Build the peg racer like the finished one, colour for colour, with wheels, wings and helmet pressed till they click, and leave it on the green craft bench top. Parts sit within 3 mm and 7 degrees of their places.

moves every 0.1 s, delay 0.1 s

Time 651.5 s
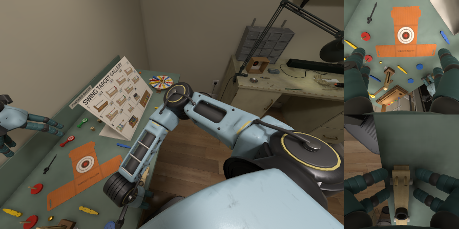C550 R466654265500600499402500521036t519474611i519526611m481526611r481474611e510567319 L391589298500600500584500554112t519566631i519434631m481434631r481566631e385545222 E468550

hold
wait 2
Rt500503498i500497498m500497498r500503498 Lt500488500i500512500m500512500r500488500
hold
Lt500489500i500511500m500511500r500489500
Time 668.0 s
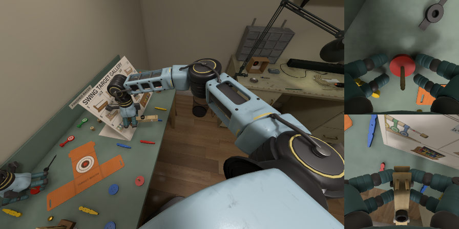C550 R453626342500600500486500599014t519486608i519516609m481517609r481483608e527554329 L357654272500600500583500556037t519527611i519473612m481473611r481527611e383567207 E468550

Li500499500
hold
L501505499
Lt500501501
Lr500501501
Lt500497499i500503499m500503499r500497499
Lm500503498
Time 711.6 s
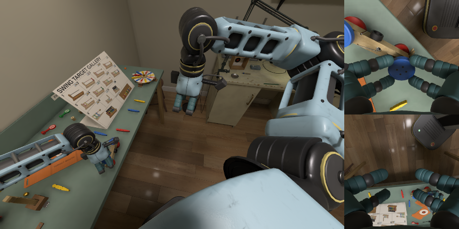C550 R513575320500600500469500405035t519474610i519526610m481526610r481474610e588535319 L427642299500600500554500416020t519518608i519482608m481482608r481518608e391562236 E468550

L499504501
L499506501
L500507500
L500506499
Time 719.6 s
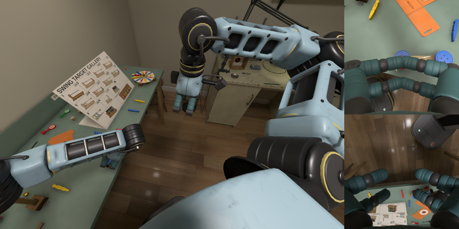C550 R513575320500600500469500405035t519474610i519526610m481526610r481474610e588535319 L432631300432573497495500600000t519505604i519496603m481495603r481504603e412566257 E468550

Lt500496497i500506494m500506494r500494494
Lt500499499i500502497m500502497r500498497
Lt500502501i500498501m500498501r500502501
Lt500505503i500494503m500494503r500506503
Lt500506503i500494504m500493504r500507504
Lt500501500i500499500m500500501r500499500
Lt500495497i500507495m500507496r500493496
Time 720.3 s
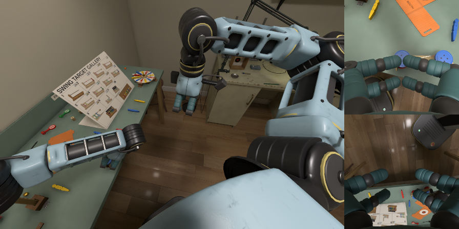C550 R513575320500600500469500405035t519474610i519526610m481526610r481474610e588535319 L432631300432573497495500600003t519510607i519491606m481490606r481509606e412566257 E468550

Lt500498505i500504504m500505504r500495504
Lt500518521i500483522m500483522r500517522
Lt500544527i500453529m500454528r500547528
Lt500554517i500445520m500443519r500555520
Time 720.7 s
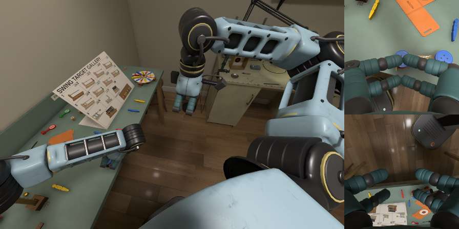C550 R513575320500600500469500405035t519474610i519526610m481526610r481474610e588535319 L432631300432573497495500600004t519512615i519491612m481490612r481508612e412566257 E468550

Li500454506r500547506
Lt500518498r500526498
Lt500507498
Lt500503499
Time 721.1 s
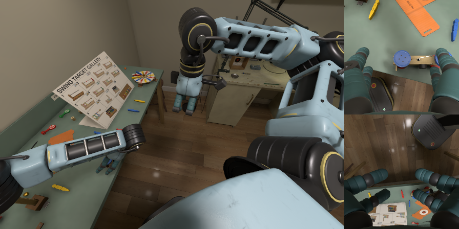C550 R513575320500600500469500405035t519474610i519526610m481526610r481474610e588535319 L432631300432573497495500600111t519564632i519437632m481437632r481564632e412566257 E468550

L499500499t500496499i500505499m500505499r500495499
L498502499t500488500i500512500m500511500r500488500
L496503499e500496501
L494505499t500489500i500511500m500511500r500489500e500493502
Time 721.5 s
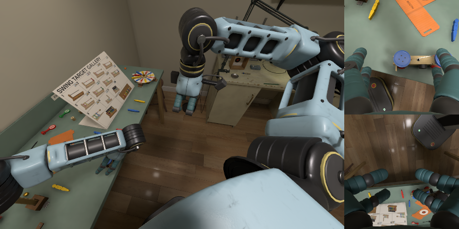C550 R513575320500600500469500405035t519474610i519526610m481526610r481474610e588535319 L432631300432573497495500600106t519561631i519439632m481439632r481561632e412566257 E468550

L492507499t500489499i500510499m500510499r500490499e500492502
L492508499500499500500t500489499i500510499m500510499r500490499e499492501
L491508499t500489500i500510500m500510500r500489500e500495501
L492508499t500487500i500512500m500512500r500488500e500495501
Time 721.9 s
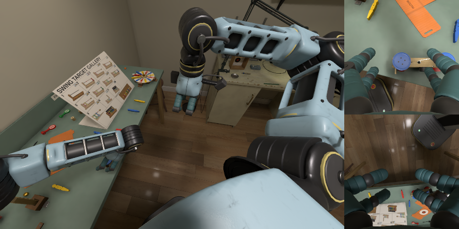C550 R513575320500600500469500405035t519474610i519526610m481526610r481474610e588535319 L430633300432573497495500600079t519546631i519452631m481452631r481548631e411564258 E468550

L491508498t500494500i500512500m500512500r500488500e500496501
L492508498t500495500i500510500m500510500r500495500e499497500
L492507498t500497500i500505500m500505500r500495500
L493507499t500494499i500506499m500506499r500493499
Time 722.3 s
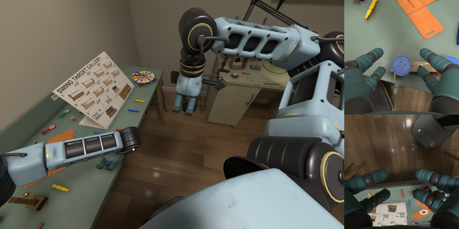C550 R513575320500600500469500405035t519474610i519526610m481526610r481474610e588535319 L427636300432573496494500600056t519536631i519464631m481464631r481536631e411563258 E468550

L493506499t500484497i500522495m500522495r500476495
L495505498t500495500i500508499m500508499r500493499
Lt500504501i500495501m500495501r500505501
L499501498m500491501r500509501
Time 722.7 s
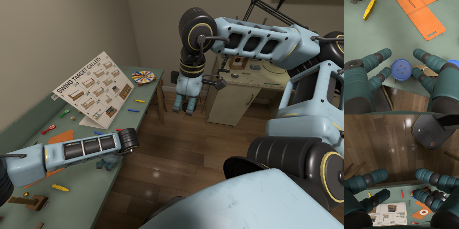C550 R513575320500600500469500405035t519474610i519526610m481526610r481474610e588535319 L425638300432573496494500600030t519525629i519478629m481474630r481526630e411563258 E468550

Lm500492501
Lm500497500r500503500
hold
Lr500499500
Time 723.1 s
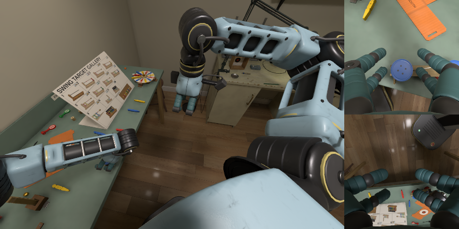C550 R513575320500600500469500405035t519474610i519526610m481526610r481474610e588535319 L425639300432573496494500600049t519533631i519467631m481467631r481533631e411563257 E468550

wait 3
Lt500495500i500505500m500510500r500490500
L500499498
Lt500495500i500505500m500505500r500495500
Lt500495500i500506500m500504500r500496500
Lt500495500i500506500m500500499r500501500
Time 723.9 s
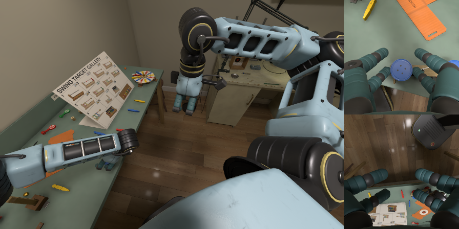C550 R513575320500600500469500405035t519474610i519526610m481526610r481474610e588535319 L425638299432573496495500600040t519528631i519472631m481473631r481527631e410563257 E468550

Lt500499500i500503499m500504499r500496499
Lt500497499i500507498m500510498r500490498
Lt500493498i500513496m500517496r500483496
Lt500491497i500515495m500519494r500481494
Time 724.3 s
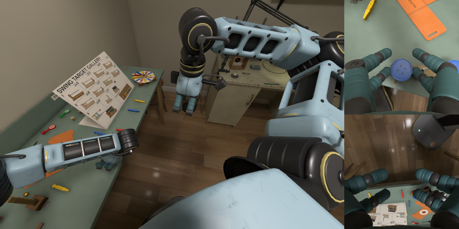C550 R513575320500600500469500405035t519474610i519526610m481526610r481474610e588535319 L425638299432573496494500600029t519524630i519478630m481474631r481526631e410563257 E468550

Li500511496
L497499499500500497500t500504502i500491503m500502500r500498500
L494498499501500491500r500497500
L491497498501500486500m500503500
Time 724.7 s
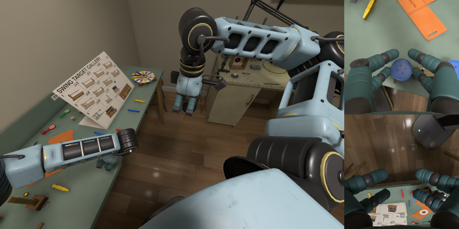C550 R513575320500600500469500405035t519474610i519526610m481526610r481474610e588535319 L424638299433574496494500600018t519519630i519485629m481474631r481526631e410563257 E468550

L488497498501500482500m500504500r500495500
L487497498501500481500t500501500m500505499
L487498498501500480500m500506499r500494499
L488499499502500480500r500493499
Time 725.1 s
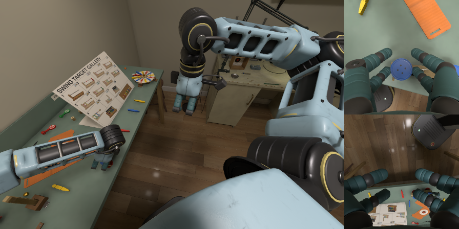C550 R513575320500600500469500405035t519474610i519526610m481526610r481474610e588535319 L421638299449586497495500600029t519523631i519477631m481474632r481526632e402561251 E468550

L488500498502500480500m500507499
L487500498502500480500r500492498
L487501498501500479500m500508499
L488502498501500479500r500492498
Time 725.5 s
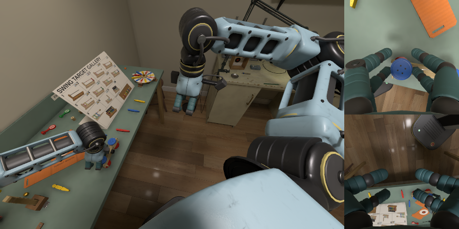C550 R513575320500600500469500405035t519474610i519526610m481526610r481474610e588535319 L418638299469595499495500600030t519523631i519477631m481474632r481526632e394560242 E468550

L488503498501500480500m500509498r500491497
L488504498501500480500
L488505499501500480500m500510498
L489505499502500480500r500490497
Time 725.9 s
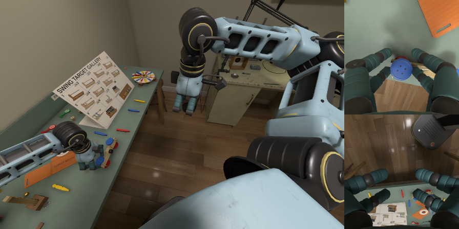C550 R513575320500600500469500405035t519474610i519526610m481526610r481474610e588535319 L415640299492600499495500600030t519523631i519477631m481474632r481525631e389561234 E468550

L489507499502500480500m500511497
L489507499502499482500r500490497
L489508498501499485500m500512497r500489497
L490509498501500490500
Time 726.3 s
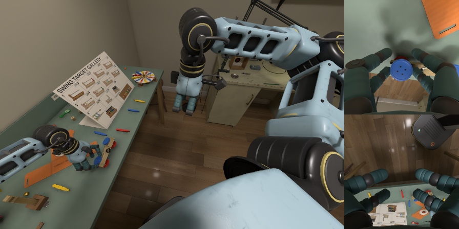C550 R513575320500600500469500405035t519474610i519526610m481526610r481474610e588535319 L411641299514599501495500600030t519523631i519477631m481475631r481525631e387564228 E468550

L492510499m500512497r500488498
L493511499500500498500m500513497
L494513498
L495514498m500514497r500487498
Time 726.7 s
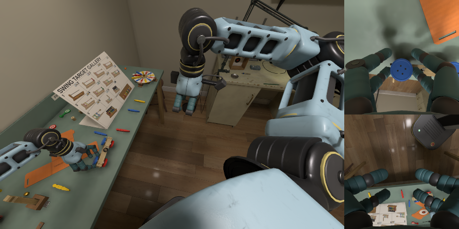C550 R513575320500600500469500405035t519474610i519526610m481526610r481474610e588535319 L408644299522598502495499600030t519523631i519477631m481475631r481525631e386566226 E468550

L495510499
L496508498r500486497
L497507498m500514496
L497507498m500515496r500485496
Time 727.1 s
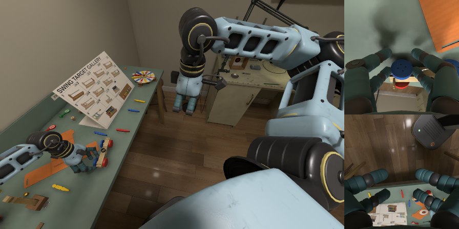C550 R514575320500600500469500405035t519474610i519526610m481526610r481474610e588535319 L407647299521598501494500600030t519523631i519477631m481475631r481526632e387567226 E468550

L498506499
L498504499r500484495
hold
L499503499m500516496r500484495
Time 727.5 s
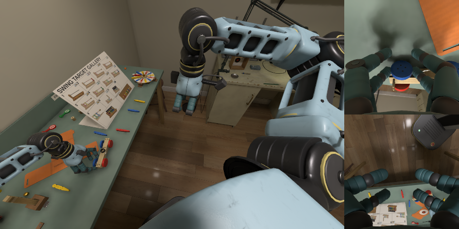C550 R513575320500600500469500405035t519474610i519526610m481526610r481474610e588535319 L406648299521598502494500600030t519523631i519477631m481475631r481525632e387568226 E468550

Lr500483495
L499503499m500517495
Lr500483495
Lt500507500i500494500m500511496r500489496
Lt500511500i500489500m500505497r500495497
Lm500504497r500497497
Lm500502498r500498498
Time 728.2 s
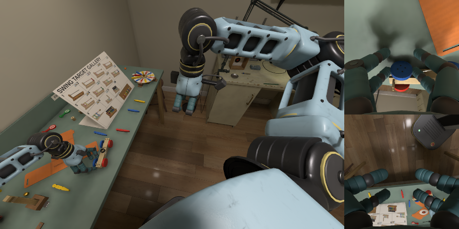C550 R513575320500600500469500405035t519474610i519526610m481526610r481474610e588535319 L406649299522598501494500600040t519529631i519473631m481474631r481525630e387568226 E468550

Lm500501499r500499499
Lm500499500r500501500
Lm500498501r500502501
Lm500497501r500503501
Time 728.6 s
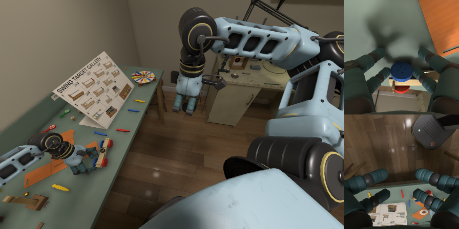C550 R513575320500600500469500405035t519474610i519526610m481526610r481474610e588535319 L406649299521598501494500600051t519534631i519466631m481473629r481527629e387568226 E468550

L500499499m500496501r500503501
Lm500495501r500505501
Lm500495501r500505501
hold
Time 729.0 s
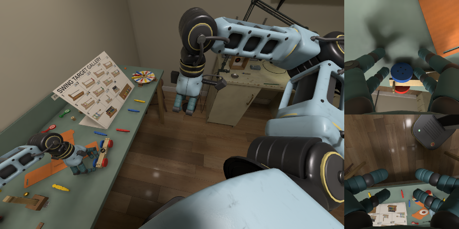C550 R514575320500600500469500405035t519474610i519526610m481526610r481474610e589535319 L406649299521598501494500600051t519534631i519466631m481469631r481530630e387568226 E468550

L500498499
L499493499
L497486499500499500500
L494476498500495501500
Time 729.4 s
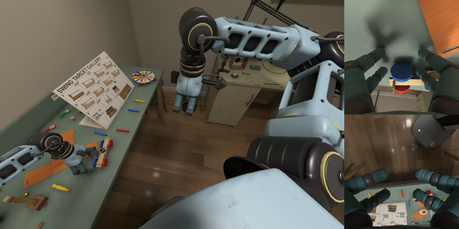C550 R513575320500600500469500405035t519474610i519526610m481526610r481474610e588535319 L406649299521598501494500600051t519534631i519466631m481466631r481534631e387568226 E468550

L489466498500488501500
L476456496499477502500
L462449495499467503500
L449447492498460504500
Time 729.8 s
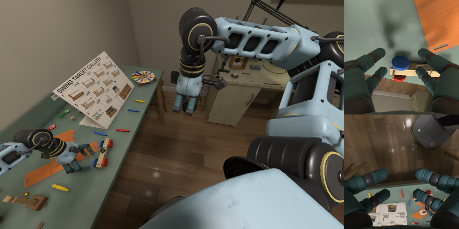C550 R513575320500600500469500405035t519474610i519526610m481526610r481474610e588535319 L402639298519598504483500598051t519534631i519466631m481466631r481534631e385564222 E468550

L441448489498456504500e492476478
L436453483497454504500e493476478
L434459476497454503500
L433468467496454503500
